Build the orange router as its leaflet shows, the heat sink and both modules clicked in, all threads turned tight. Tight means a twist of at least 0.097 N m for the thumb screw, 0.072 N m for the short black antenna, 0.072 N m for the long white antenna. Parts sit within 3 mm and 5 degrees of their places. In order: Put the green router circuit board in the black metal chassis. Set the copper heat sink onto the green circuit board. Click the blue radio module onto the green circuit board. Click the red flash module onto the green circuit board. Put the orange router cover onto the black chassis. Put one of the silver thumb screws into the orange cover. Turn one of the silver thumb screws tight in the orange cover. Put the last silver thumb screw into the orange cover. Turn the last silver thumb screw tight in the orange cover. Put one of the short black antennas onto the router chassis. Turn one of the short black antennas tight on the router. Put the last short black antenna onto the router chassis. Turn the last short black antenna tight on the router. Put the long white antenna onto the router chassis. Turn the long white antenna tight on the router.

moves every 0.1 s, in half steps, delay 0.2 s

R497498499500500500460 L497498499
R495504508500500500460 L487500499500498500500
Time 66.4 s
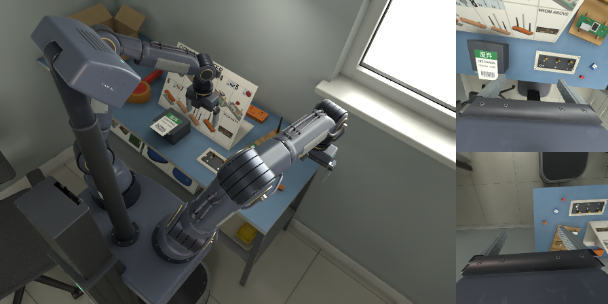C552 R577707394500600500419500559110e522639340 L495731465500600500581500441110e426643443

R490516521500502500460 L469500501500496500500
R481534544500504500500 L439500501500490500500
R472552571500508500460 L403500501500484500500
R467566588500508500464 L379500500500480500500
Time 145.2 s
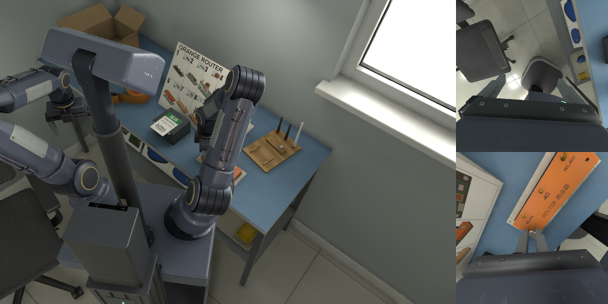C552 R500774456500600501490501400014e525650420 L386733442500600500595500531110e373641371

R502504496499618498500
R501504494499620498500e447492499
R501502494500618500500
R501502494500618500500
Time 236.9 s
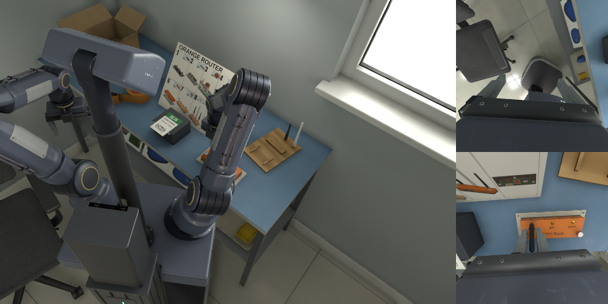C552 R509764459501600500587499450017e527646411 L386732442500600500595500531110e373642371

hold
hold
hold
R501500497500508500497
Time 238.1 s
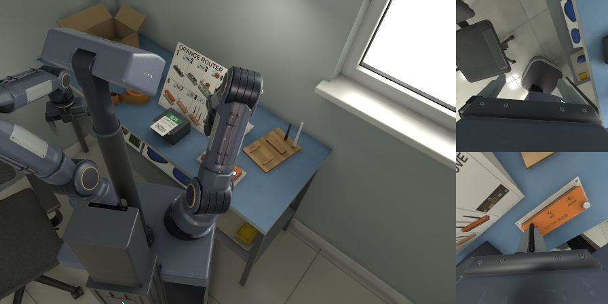C552 R509764459500600500524500403009e522644412 L386733442500600500595500531110e373641371

R502504496500620500500e454496506
R502504496500620500500
R502504496500620500500
R501504497500618500500
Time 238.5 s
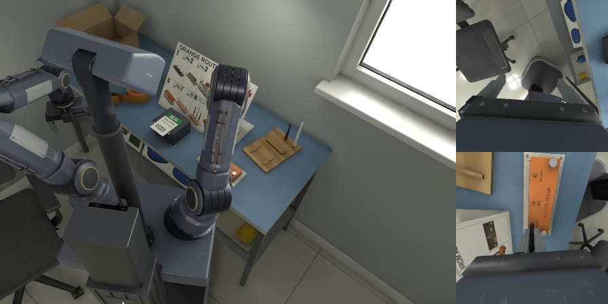C552 R509764459500600500440500420009e514643412 L386732442500600500595500531110e373641371

R501504497500620500500
R501504497500620500500e442506506
R501504497500618500500
R500504496500620500500
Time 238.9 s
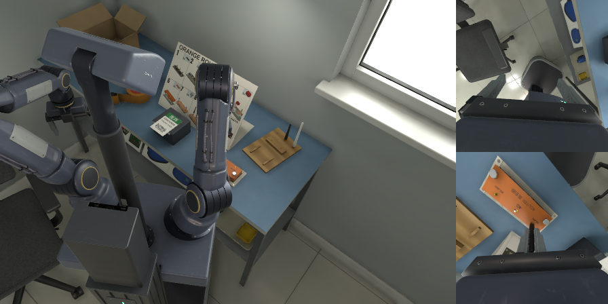C552 R509764459500600500400500496009e504643412 L386733441500600500595500531110e373641371

R501504497500618500500
R501504497500620500500
R501504497500618500500e434520509
R501504497500618500500
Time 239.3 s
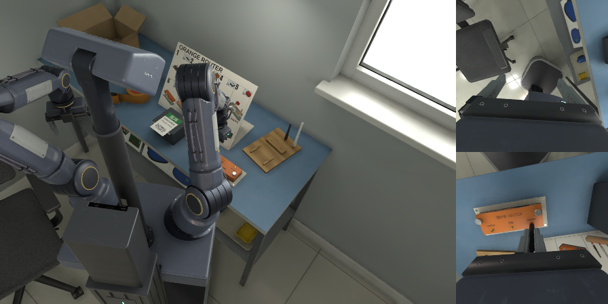C552 R509764459500600500434500575009e493644413 L386732442500600500595500531110e373641371

R501504497500622500500
R501504497500620500500
R501504497500620500500
R501504497500618500500e434540509
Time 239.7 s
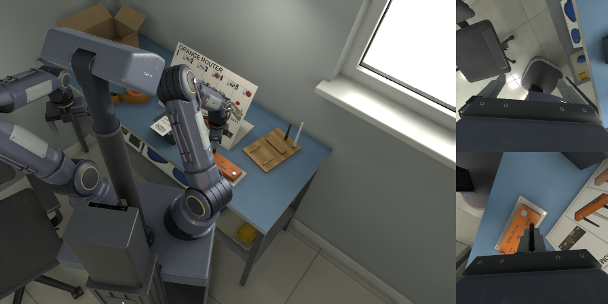C552 R509764459500600500517500599009e479649415 L386732442500600500595500531110e373641371

R501504497500618500500
R501504497499620498500
R501504497499620498500
R501504497500620500500
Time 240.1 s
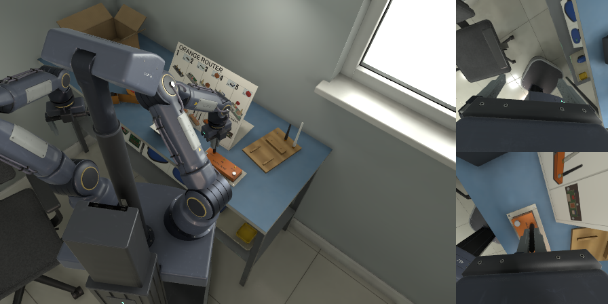C552 R509764459500600500587500550009e467656416 L386733442500600500595500531110e373641371

R502504499500620500500e453550512
R501502497500610500510
R502502499500570500508
R501502497500528500500
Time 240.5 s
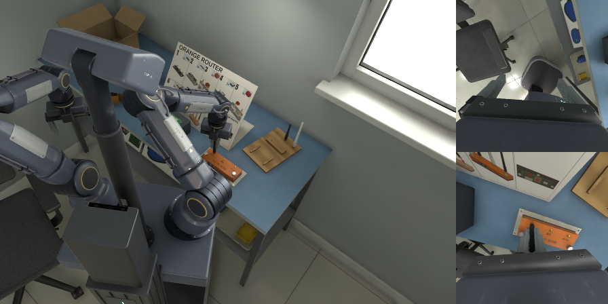C552 R509764459500600500594500465009e456666418 L386733441500600500595500531110e373641371

R503502498
hold
hold
hold
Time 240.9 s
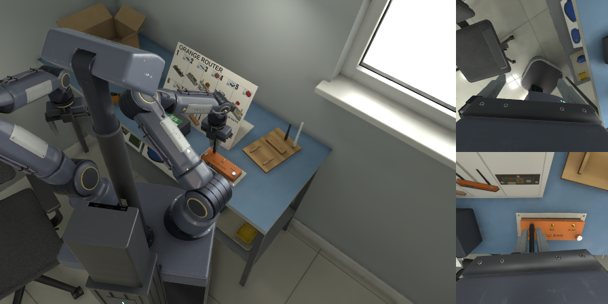C552 R509765459500600500584500446017e453669419 L386732442500600500595500531110e373642371

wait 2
R501482497
R501464497
R501448497
R502438499
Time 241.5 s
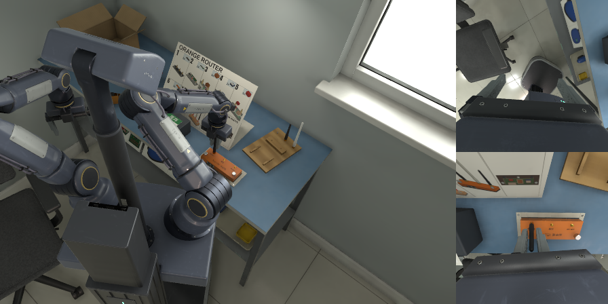C552 R509762459500600500584500446017e453669418 L386733442500600500595500531110e373642371

R502432499500498500500e499482472
R509432499500490500511
R534446509498464501500
R561466518494436502500
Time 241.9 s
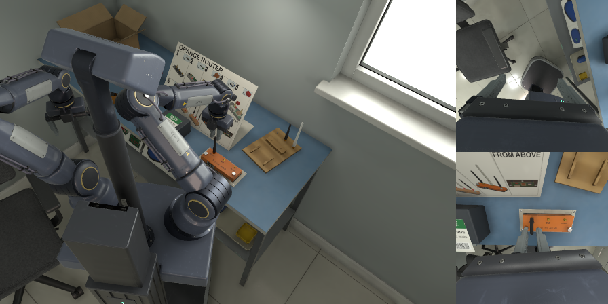C552 R509749459500600500585500447017e453664412 L386733442500600500595500531110e373642371

R579484523492418503500
R585496524494412502500
R585502524494412499500
R583502525493410497500
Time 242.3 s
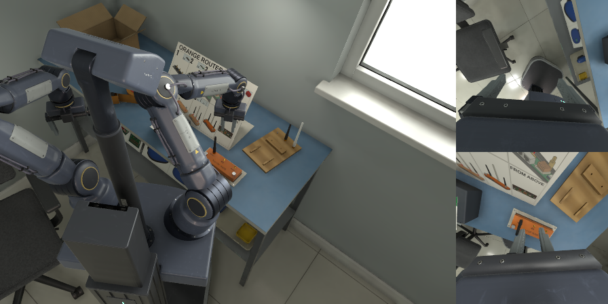C552 R523743463499600496600500494028e466657416 L386733442500600500595500531110e373642371

R583502525495410496500e573492532
R585502524496410498500e570496527
R585504524495412496500e571498521
R587504527497410495500e573498517
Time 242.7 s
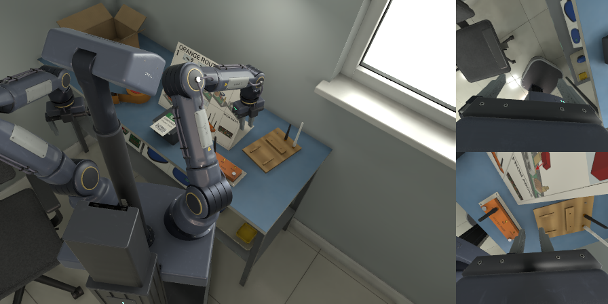C552 R541743469505600493583500556028e484653423 L386732442500600500595500531110e373641371

R583502530498412494500
R582502528498412494500
R582502528500412493500
R582502528500412493500
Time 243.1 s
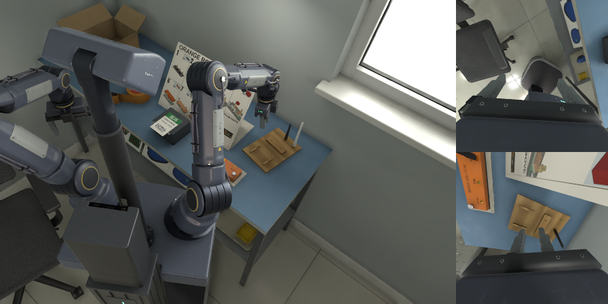C552 R559744475513599496529500596028e499653427 L386732442500600500595500531110e373641371

R579500527503414493500
R575502528503418493500
R563504524504430495500
R548506519502446496500
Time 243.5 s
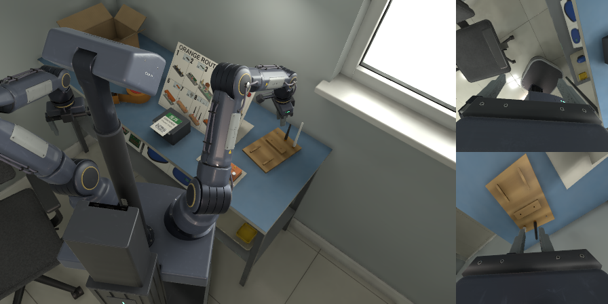C552 R577745481517598506466500594028e516653427 L386732442500600500595500531110e373641371

R531510511502466496500
R513516506502486499500
R504510502
R502502499500500500500
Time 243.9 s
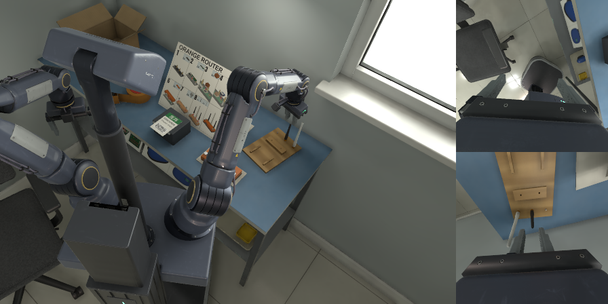C552 R586747485516598513436500577028e527655426 L386732441500600500595500531110e373641371

hold
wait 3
R497498499
R496498500
hold
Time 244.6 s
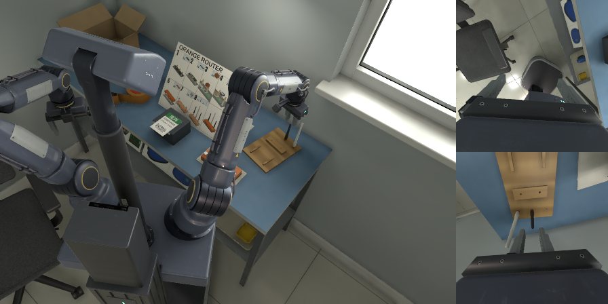C552 R586748485516598513436500576028e528656427 L386732442500600500595500531110e373641371

hold
hold
R502512499
R504526502
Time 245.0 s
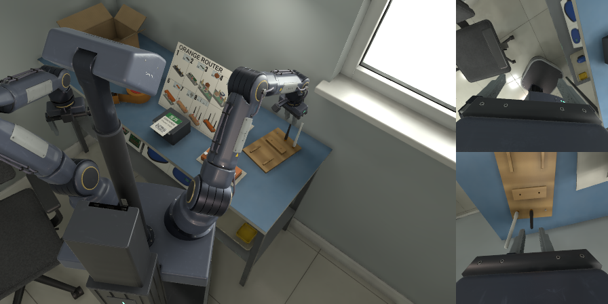C552 R586748485516598513436500576028e528656427 L386732442500600500595500531110e373641371

R505536504
R506538506e504522521
R506534501e503520519
R504524502
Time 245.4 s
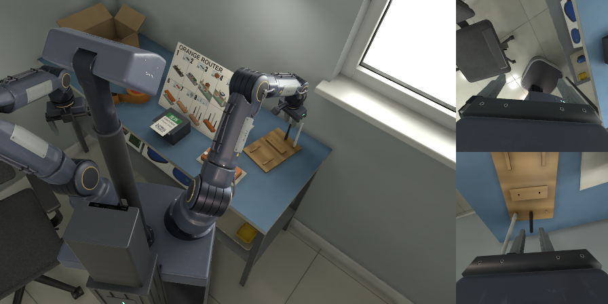C552 R587754486516598513436500577028e529658429 L386732442500600500595500531110e373641371

R502514499
hold
hold
hold
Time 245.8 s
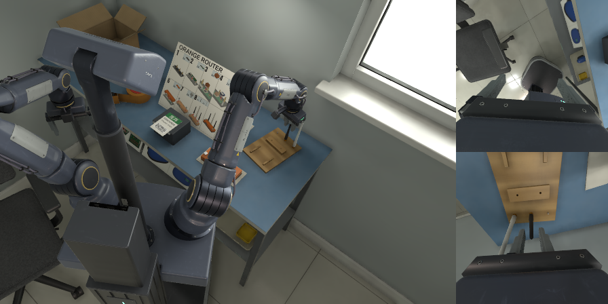C552 R588759487516598513436500577028e530662432 L386732442500600500595500531110e373641371

hold
R501498497500498500472
hold
R501498497
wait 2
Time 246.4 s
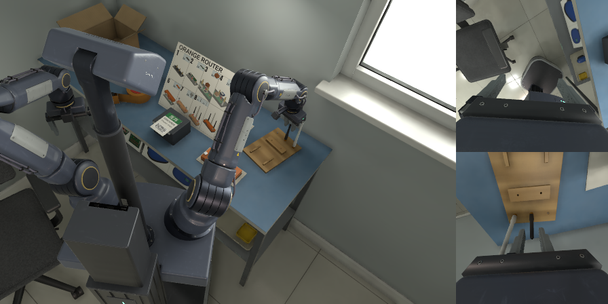C552 R588759487516598513435500576028e530662432 L386732442500600500595500531110e373641371

hold
hold
hold
R499486498
R499472498
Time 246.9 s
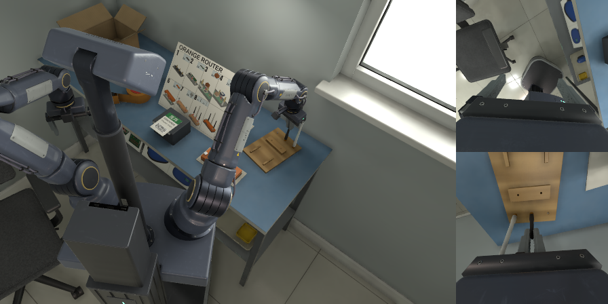C552 R588759487516598513435500576006e530662432 L386732442500600500595500531110e373641371

R497458495502494499500
R489456490500482500500
R471458478500456500500
R455468467500430500500
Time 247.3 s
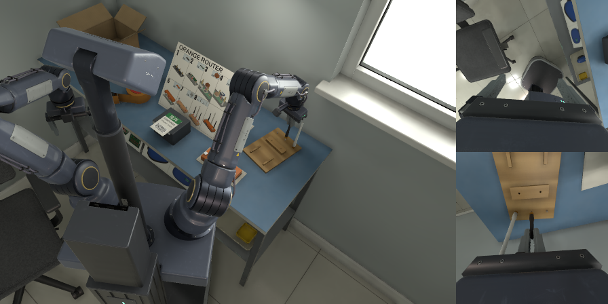C552 R587753486516598514432500574006e529659430 L386732442500600500595500531110e373641371

R446478461500414500500
R443486460500410500500
R442490459500408500500
R443490456498408501500
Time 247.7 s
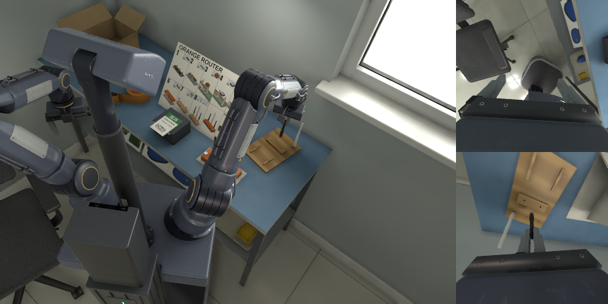C552 R577747480507598520404500529006e532650417 L386732441500600500595500531110e373641371

R442490454498406501500
R443490456500410500500
R443492456500408500500
R443492456500410500500
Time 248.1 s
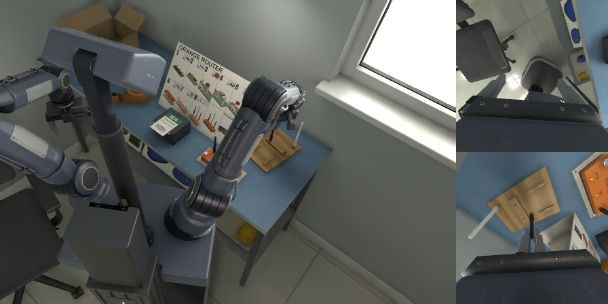C552 R565745471492598520408500462006e536645404 L386732442500600500595500531110e373641371

R444490453500408500500e497490473
R445490452500410500500
R446490454500410500500
R445490452500408500500
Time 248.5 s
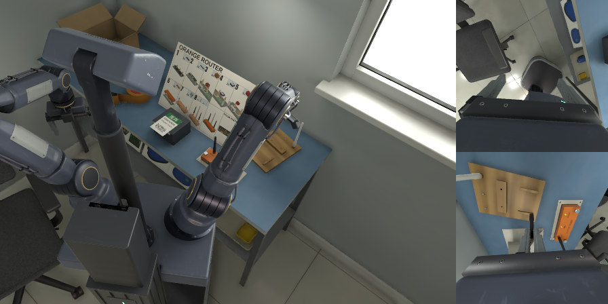C552 R553743461482598511452501412006e537643396 L386732442500600500595500531110e373641371

R448490453498408501500
R448490453498410501500
R449494454501410502500
R453500457501416502500
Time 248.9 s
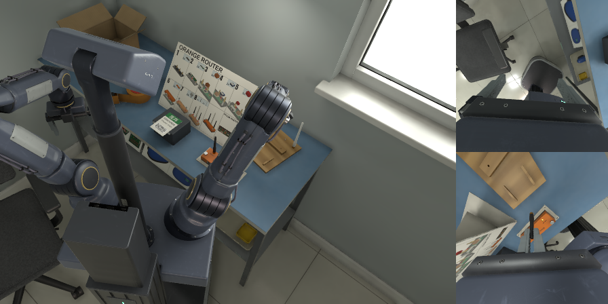C552 R541742451479598496519500402006e537642391 L386732441500600500595500531110e373641371

R461516461500428500500
R472530471500446500500
R482536483500468500500
R493534493500488500500
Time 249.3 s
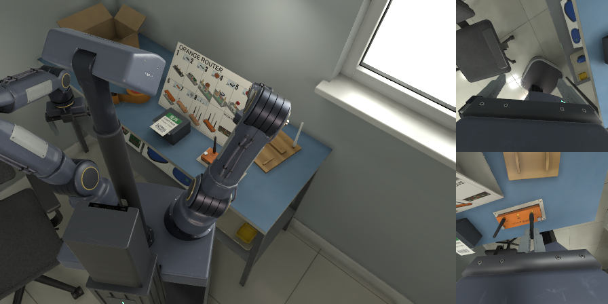C552 R532744443484598486569501428006e536641388 L386732441500600500595500531110e373641371

R499526498
R502518499
R501510497500500500500
hold
